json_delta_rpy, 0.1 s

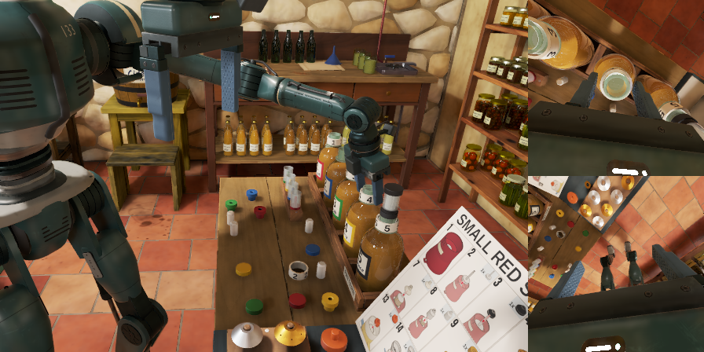R 526 -69 508, 0 0 -100, 0 -100 0, 110. L 616 436 194, 15 22 -96, 80 -60 -1, 57. Base. Camera 813 -419 655, -44 77 -45, 86 51 3

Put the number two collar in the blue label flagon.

{"left": {"position": {"x": -0.1, "y": -0.1, "z": 13.1}}}
